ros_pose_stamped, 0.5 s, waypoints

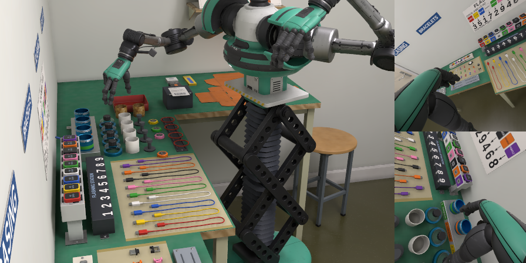R 462 -230 994, 1 -14 -99, 87 49 -6, 96, tips 15 -12 123, 24 105 124, 6 106 125, -10 40 66, -21 39 60. L 236 476 1279, 0 0 -100, -100 0 0, 96, tips 15 12 123, 21 -106 124, 4 -106 125, -13 -107 122, -28 -104 102. Base. Camera 1070 1506 1634, -44 -81 -39, -88 47 0
right_pose: {position: {x: 0.4623, y: -0.2304, z: 0.9944}, orientation: {x: 0.503, y: 0.861, z: -0.057, w: 0.037}}
right_gripper: {position: 0.0960}
right_thumb: {thumb_x: 0.0150, thumb_y: -0.0123, thumb_z: 0.1230}
right_index: {index_x: 0.0240, index_y: 0.1054, index_z: 0.1244}
right_middle: {middle_x: 0.0061, middle_y: 0.1063, middle_z: 0.1253}
right_ring: {ring_x: -0.0102, ring_y: 0.0397, ring_z: 0.0662}
right_little: {little_x: -0.0211, little_y: 0.0393, little_z: 0.0600}
left_pose: {position: {x: 0.2360, y: 0.4758, z: 1.2788}, orientation: {x: 0.708, y: -0.707, z: 0.000, w: 0.001}}
left_gripper: {position: 0.0960}
left_thumb: {thumb_x: 0.0151, thumb_y: 0.0120, thumb_z: 0.1231}
left_index: {index_x: 0.0211, index_y: -0.1057, index_z: 0.1242}
left_middle: {middle_x: 0.0040, middle_y: -0.1062, middle_z: 0.1253}
left_ring: {ring_x: -0.0125, ring_y: -0.1069, ring_z: 0.1216}
left_little: {little_x: -0.0281, little_y: -0.1044, little_z: 0.1022}
base: {forward: 0.0000, left: 0.0000, turn_left: 0.000}

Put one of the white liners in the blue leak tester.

right_pose: {position: {x: 0.4504, y: -0.1551, z: 0.9285}, orientation: {x: 0.534, y: 0.845, z: -0.002, w: 0.002}}
right_thumb: {thumb_x: 0.0149, thumb_y: -0.0120, thumb_z: 0.1231}
right_index: {index_x: 0.0240, index_y: 0.1054, index_z: 0.1243}
right_middle: {middle_x: 0.0059, middle_y: 0.1063, middle_z: 0.1253}
right_ring: {ring_x: -0.0103, ring_y: 0.0398, ring_z: 0.0658}
right_little: {little_x: -0.0208, little_y: 0.0394, little_z: 0.0601}
left_pose: {position: {x: 0.2359, y: 0.4758, z: 1.2791}, orientation: {x: 0.708, y: -0.707, z: 0.000, w: 0.001}}
base: {forward: 0.0001, left: -0.0001, turn_left: 0.000}
